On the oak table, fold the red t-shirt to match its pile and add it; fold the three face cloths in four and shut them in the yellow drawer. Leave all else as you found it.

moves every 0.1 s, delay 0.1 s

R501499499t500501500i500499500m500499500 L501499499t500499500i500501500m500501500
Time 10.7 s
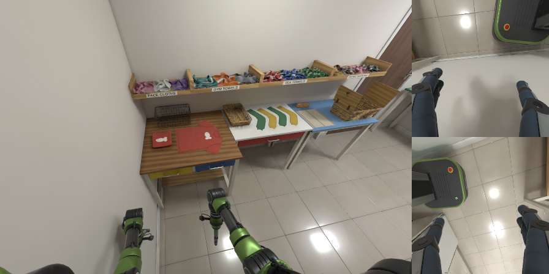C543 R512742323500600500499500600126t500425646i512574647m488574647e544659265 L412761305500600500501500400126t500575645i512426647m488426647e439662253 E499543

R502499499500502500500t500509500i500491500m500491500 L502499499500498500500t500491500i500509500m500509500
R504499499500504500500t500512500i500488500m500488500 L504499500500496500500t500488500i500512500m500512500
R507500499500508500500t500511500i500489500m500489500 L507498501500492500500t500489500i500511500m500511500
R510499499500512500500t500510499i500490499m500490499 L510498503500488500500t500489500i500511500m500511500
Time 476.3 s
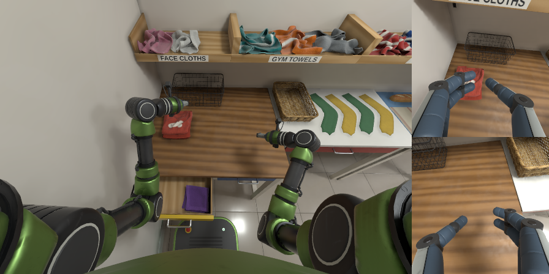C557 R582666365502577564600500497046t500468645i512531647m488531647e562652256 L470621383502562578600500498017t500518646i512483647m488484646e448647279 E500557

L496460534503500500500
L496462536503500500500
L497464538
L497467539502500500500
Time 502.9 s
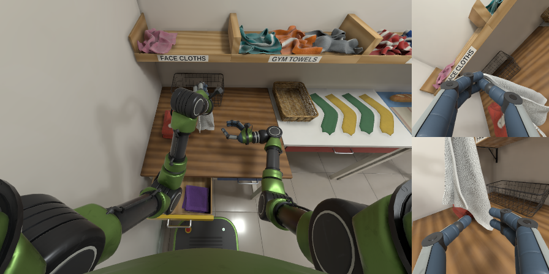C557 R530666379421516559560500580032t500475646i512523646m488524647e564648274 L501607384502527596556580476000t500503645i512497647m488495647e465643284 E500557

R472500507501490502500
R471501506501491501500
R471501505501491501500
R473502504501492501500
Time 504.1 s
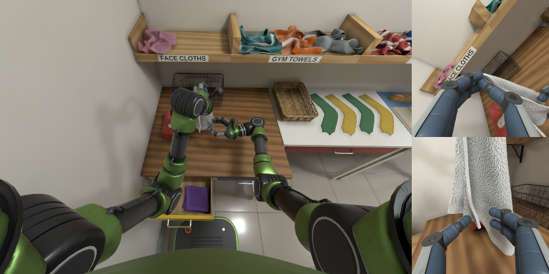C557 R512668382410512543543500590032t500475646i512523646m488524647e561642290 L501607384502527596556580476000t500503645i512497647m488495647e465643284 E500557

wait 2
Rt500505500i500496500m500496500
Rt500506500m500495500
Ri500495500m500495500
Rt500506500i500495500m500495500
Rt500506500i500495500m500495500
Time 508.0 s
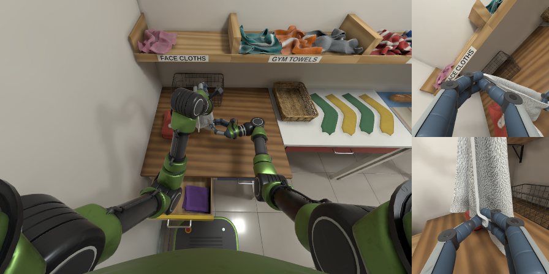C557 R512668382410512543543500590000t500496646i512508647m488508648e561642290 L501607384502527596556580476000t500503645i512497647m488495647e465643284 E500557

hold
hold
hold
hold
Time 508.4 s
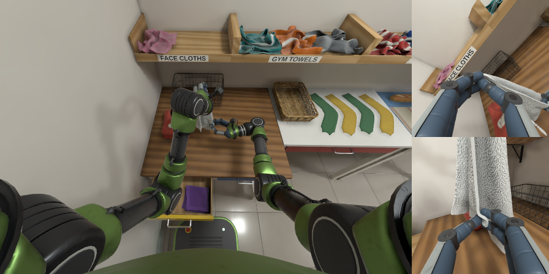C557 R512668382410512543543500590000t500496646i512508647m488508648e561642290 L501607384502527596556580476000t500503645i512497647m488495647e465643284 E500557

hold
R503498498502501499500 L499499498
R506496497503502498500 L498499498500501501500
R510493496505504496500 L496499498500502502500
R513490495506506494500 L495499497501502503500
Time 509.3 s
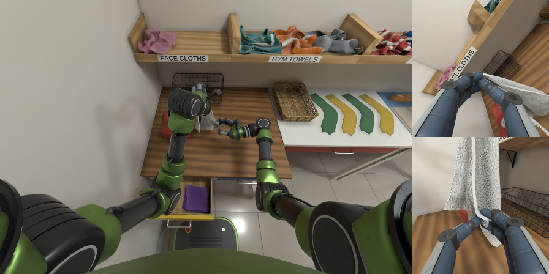C557 R518664381416515552550487586000t500496645i512508647m488507647e562646282 L499607383504527596551582475000t500503645i512497647m488495647e464644284 E500557

R518487492509508492500 L494500494500503505500
R517486492509508492500 L494500494500503505500
R516486491509508492500 L494500493500503504500
R516485491509508492500 L494501493501503504500
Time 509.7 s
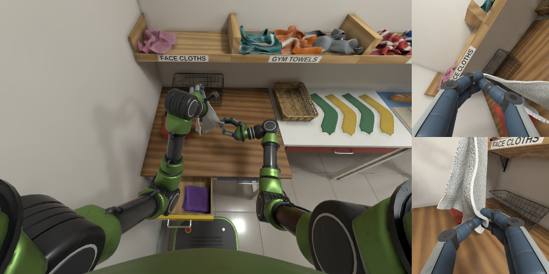C557 R525659378423517561556473579000t500496645i512508647m488507647e562649273 L497607382506527596546585473000t500503645i512497647m488495647e463644283 E500557

R516485491509508491500 L494502492500502504500
R515484490508508490500 L494502492500502505500
R515483490507508489500 L494502491500502505500
R515481489507508489500 L494503490500503505500
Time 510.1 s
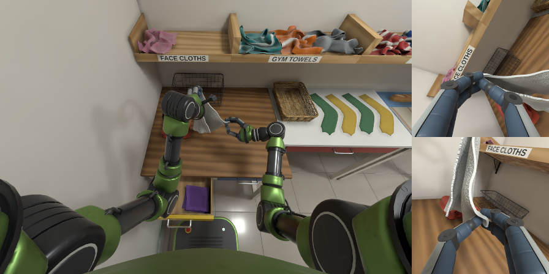C557 R531655376431518570559459569000t500497645i512508647m488507647e561651266 L495608380508527596541587472000t500503645i512497647m488495647e462645282 E500557

R515481489507507489500 L494504489500503505500
R514481488507507489500 L494505489500503505500
R514482488506508489500 L494506488500503505500
R514483487506508489500 L495507487500503505500
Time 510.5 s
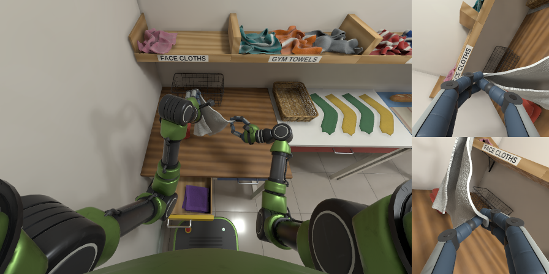C557 R537648372440521578559445560000t500497645i512508647m488507647e560652259 L493610376510528596534589471000t500503645i512497647m488495647e460646279 E500557

R513484487507508488500 L495507487500502504500
R512486487507508488500 L496507486500502504500
R510488487507508489500 L497507487500503505500
R509491487506507489500 L498508486500503505500
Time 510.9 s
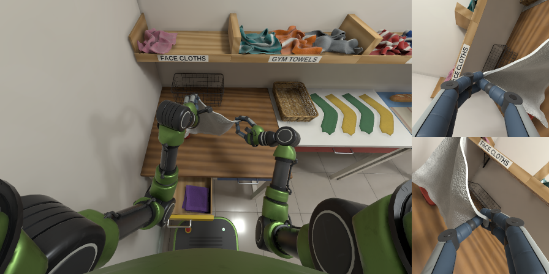C557 R542643369452522585555433549000t500497645i512508647m488507647e559653253 L491612372511528595529591470000t500503645i512497647m488495647e459648275 E500557

R509493487505505488500 L498509486500503505500
R509494487503503487500 L499510486500503504500
R508495487502502486500 L499510486499504504500
R508495487501501486500 L500511486499504505500
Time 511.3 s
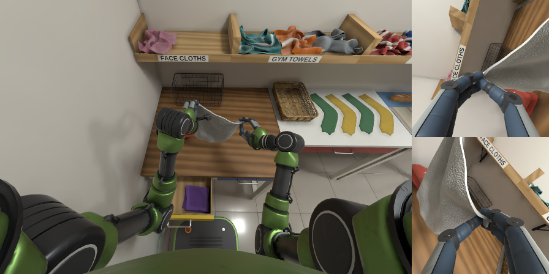C557 R545640364461523589548423542000t500497645i512508647m488507647e557653247 L491616368513529595522592469000t500503645i512497647m488496647e457650270 E500557

R507495487501501486500 L499513485499504505500
R507495486501501486500 L500515484499504505500
R507496485501501487500 L500516484499504504500
R506497485502501487500 L500516483499504504500
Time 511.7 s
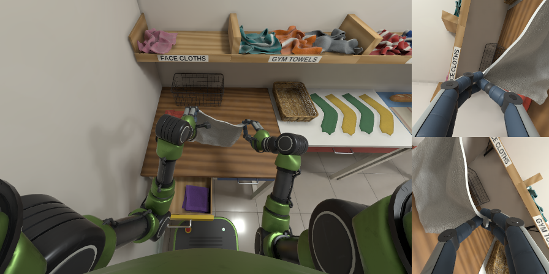C557 R548639360467529590535415540000t500497645i512508647m488507647e557653245 L491620363516531594515593467000t500503645i512497647m488496647e455651265 E500557

R506497485502501486500 L500518483499504504500
R505497485501501486500 L501519483499504505500
R505497485501502486500 L501520483499504505500
R504497485501502486500 L501520483500504505500
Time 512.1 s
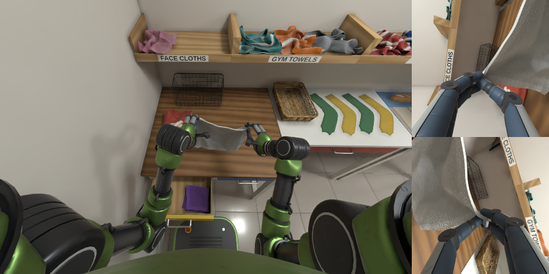C557 R551638355473532591521410538000t500497645i512508647m488507647e556653241 L491627358519533592508593465000t500502645i512497647m488495647e451652257 E500557

R504498485501501487500 L502520483500504504500
R503498486501501489500 L502518484500503504500
R502499489501501491500 L502515486499503503500
R501499491501501493500 L501511490
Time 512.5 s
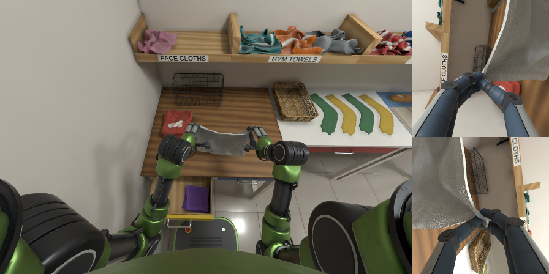C557 R553637350479535591507407537000t500497645i512508647m488507647e556652237 L492634352521535591502593464000t500502645i512497647m488496647e447653249 E500557

L501506494
R500499497 L500503497500501501500
hold
L500500499
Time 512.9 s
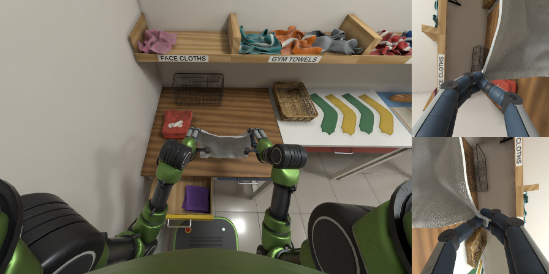C557 R553637348482535592501407536000t500497645i512508647m488507647e556652234 L493637350522536591500593464000t500502645i512497647m488495647e446653246 E500557

hold
hold
hold
hold
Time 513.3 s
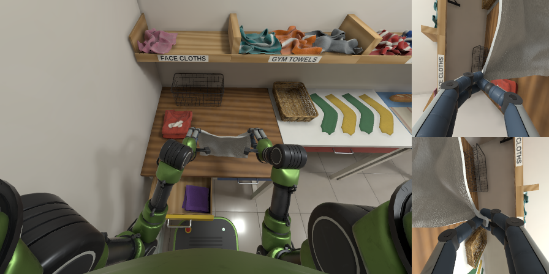C557 R553637348482535592501407536000t500497645i512508647m488507647e556652234 L493637350522536591499593464000t500502645i512497647m488495647e446653246 E500557

hold
hold
hold
hold
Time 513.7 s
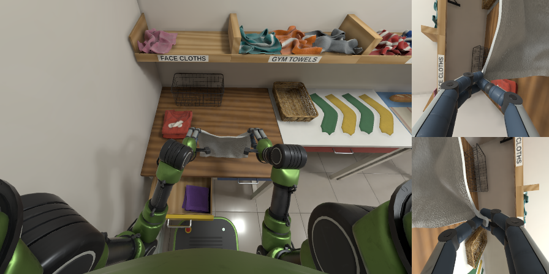C557 R553637348482535592501407536000t500497645i512508647m488507647e556652234 L493637350522536591499593464000t500502645i512497647m488495647e446653246 E500557

hold
hold
hold
hold
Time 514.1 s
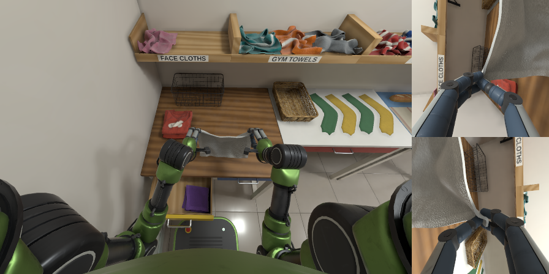C557 R553637348482535592501407536000t500497645i512508647m488507647e556652234 L493637350522536591499593464000t500502645i512497647m488495647e446653246 E500557

hold
hold
hold
hold
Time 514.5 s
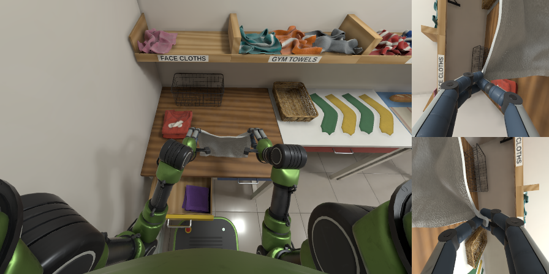C557 R553637348482535592501407536000t500497645i512508647m488507647e556652234 L493637350522536591499593464000t500502645i512497647m488495647e446653246 E500557

hold
hold
hold
hold
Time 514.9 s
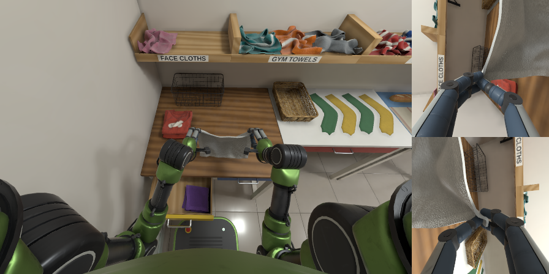C557 R553637348482535592501407536000t500497645i512508647m488507647e556652234 L493637350522536591499593464000t500502645i512497647m488495647e446653246 E500557

hold
hold
hold
hold
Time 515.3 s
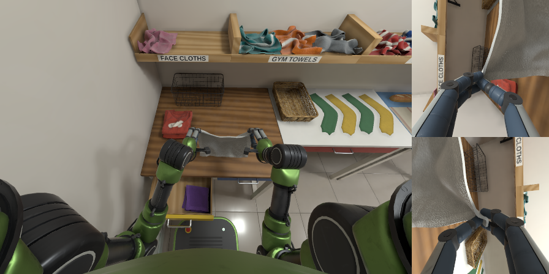C557 R553637348482535592501407536000t500497645i512508647m488507647e556652234 L493637350522536591499593464000t500502645i512497647m488495647e446653246 E500557

hold
hold
hold
hold
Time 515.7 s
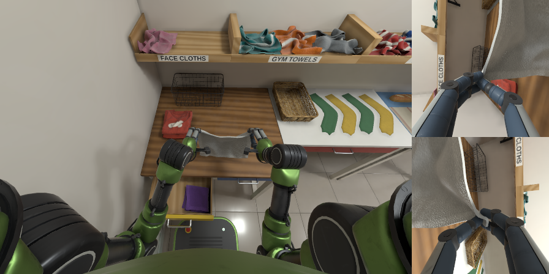C557 R553637348482535592501407536000t500497645i512508647m488507647e556652234 L493637350522536591499593464000t500502645i512497647m488495647e446653246 E500557

hold
hold
R502503499499500499500 L501503499499499500500
R504508499497501499500 L502507499497498501500
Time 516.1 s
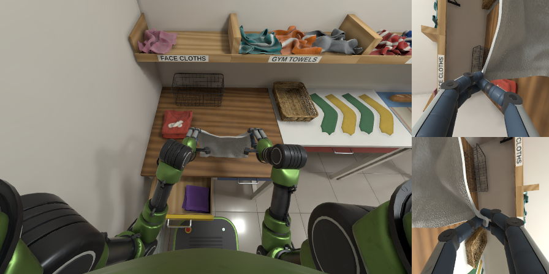C557 R553637348482535592501407536000t500497645i512508647m488507647e556652234 L493637350522536591499593464000t500502645i512497647m488495647e446653246 E500557

R507514500495502499500 L503513499496497501500
R508518501494503499500 L503518500494497502500
R506522503493503498500 L501523503493497502500
R503525505492502499500 L500526506492498501500
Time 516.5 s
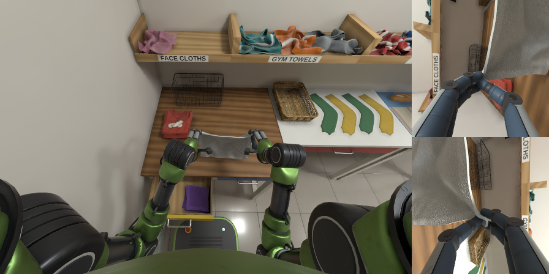C557 R555642349485540590501409541000t500497645i512508647m488507647e556652235 L494642350519540590499591459000t500502645i512497647m488496647e446653247 E500557

R501527508492501499500 L500527509492499500500
R500527510492501500500 L500527511492500500500
R500527512493501500500 L500527512493500500500
R500526514494500500500 L500527513494500501500
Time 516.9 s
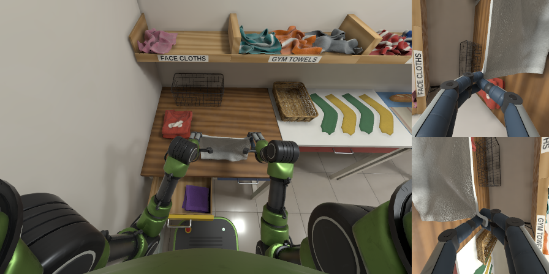C557 R556652351487549586501413549000t500497645i512508647m488507647e556652238 L494651353517549586499587451000t500502645i512497647m488496647e447653249 E500557

R500525515495500500500 L500525515495500500500
R500524516496500500500 L500524516495500500500
R500522518496500500500 L500522518495500500500
R500521519495500500500 L500521520495500500500
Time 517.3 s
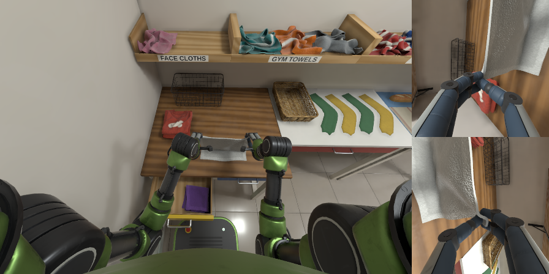C557 R556661357487554583501416555000t500497645i512508647m488507647e557653242 L494661358517555582499583445000t500502645i512497647m488496647e449653253 E500557

R500519522495500500500 L500519522495500500500
R500519523495500500500 L500519523495500500500
R500517525495500500500 L500517524495500500500
R500516525495500500500 L500516525495500501500
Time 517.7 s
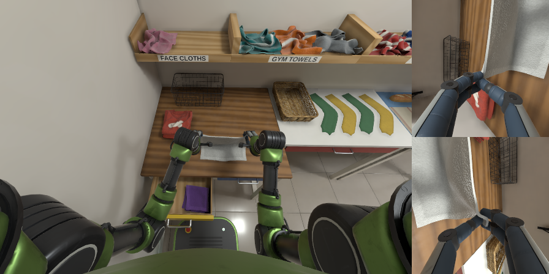C557 R556669365487559580502420560000t500497645i512508647m488507647e557653250 L494668366517560579499580440000t500502645i512497647m488496647e452652259 E500557

R500515526495500500500 L500515526495500500500
R500514526495500500500 L500515526495500500500
R500513526495500500500 L500514526495500500500
R500513526495500500500 L500512526495500500500
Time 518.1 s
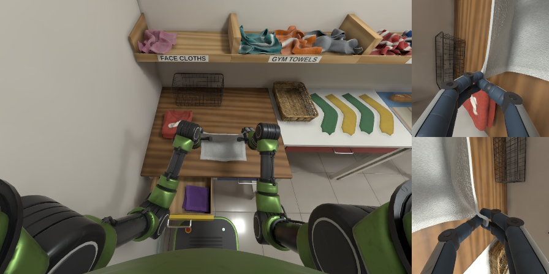C557 R556675374487564576502424565000t500497645i512508647m488507647e558652261 L494674375517564575499576435000t500502645i512497647m488496647e455650268 E500557

R500512526495500500500 L500511527495500500500
R500511527495500500500 L500511527495500500500
R500510528495500500500 L500511528495500500500
R501510528495500500500 L500510527495500500500
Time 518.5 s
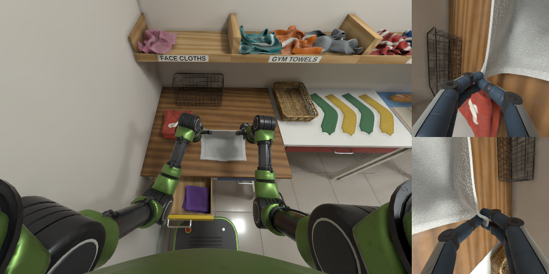C557 R557679383486569572502428569000t500497645i512508647m488507647e559649272 L494679385517569570499572430000t500502645i512497647m488496647e457647278 E500557

R501509526495500500500 L500508526496500500500
R500507524496500500500 L500507524496500500500
R500505519497500500500 L500505520497500500500
R500503514497500500500 L500503514497500500500
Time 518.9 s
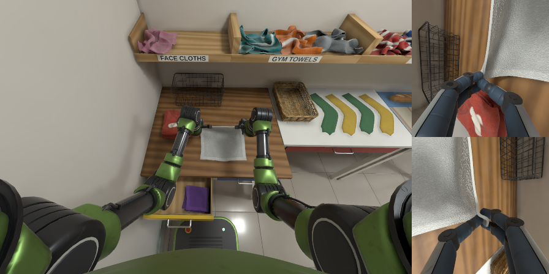C557 R557683393486573567502432574000t500497645i512508647m488507647e559646283 L495683394517573566499568426000t500502645i512497647m488496647e460643288 E500557

R500501507 L499501507
hold
L499499500
hold
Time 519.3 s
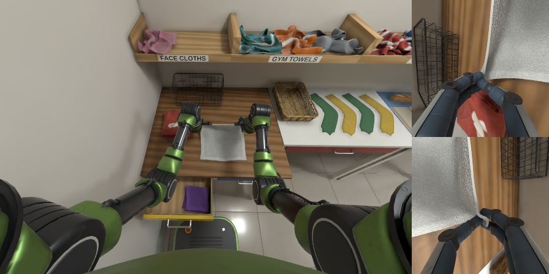C557 R557684397486575565502434575000t500497645i512508647m488507647e560643288 L495684398516575564499565424000t500502645i512497647m488496647e461640293 E500557

hold
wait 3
L500500500
hold
hold
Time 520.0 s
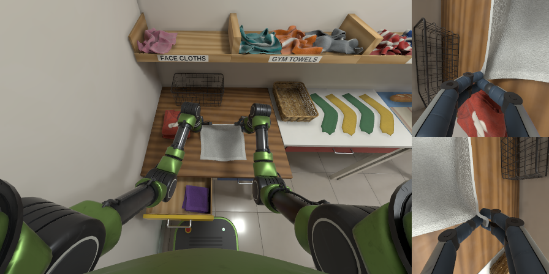C557 R557684397486574565502434575000t500497645i512508647m488507647e560643288 L495684398516575564499566424000t500502645i512497647m488496647e461640293 E500557

L500499499
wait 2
R500499495 L500499495
R501499490501500500500 L500499490501500500500
R502499484 L501499483
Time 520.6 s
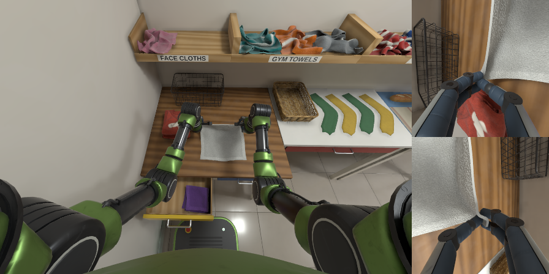C557 R557684396486574565502434575000t500497645i512508647m488507647e560644288 L495684398516575565499566425000t500502645i512497647m488496647e461640293 E500557

R502500479502500500500 L502500478502500500500
R502500475 L502500474
R502501472502500500500 L502501472502500500500
R501502470 L501502471
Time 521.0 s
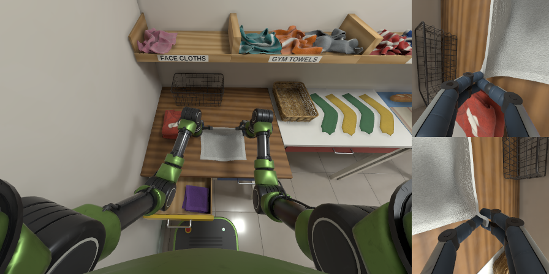C557 R558684389486573567502433574000t500497645i512508647m488507647e560646281 L496684390516573566499567426000t500502645i512497647m488496647e460643286 E500557

R500503470 L500504471
R499506471 L499506471
R499508471 L499508471
R499511472 L499511471
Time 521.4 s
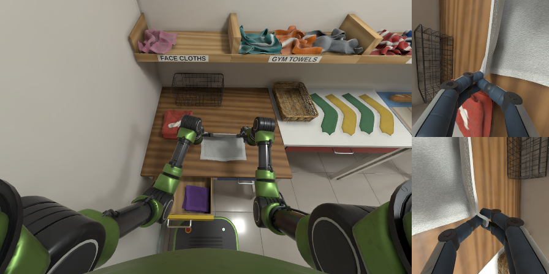C557 R558686379486573567502432573000t500497645i512508647m488507647e559650271 L496686381516573567499568426000t500502645i512497647m488496647e458647277 E500557

R499512472 L499513472
R499513473 L499514473
R500514474 L499514474
R500516475 L499515475
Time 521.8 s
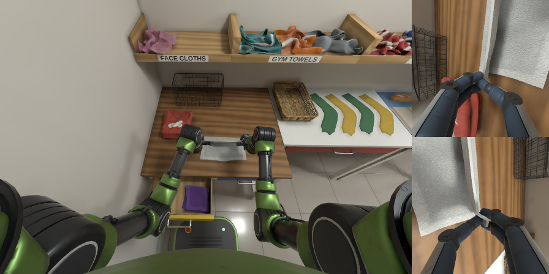C557 R558691370486573567502432573000t500497645i512508647m488507647e558652261 L495691371516573567499568426000t500502645i512497647m488496647e455650269 E500557

R500517475 L499517475
R499518476 L499518476
R499518477 L500519477
R499519480 L500518480
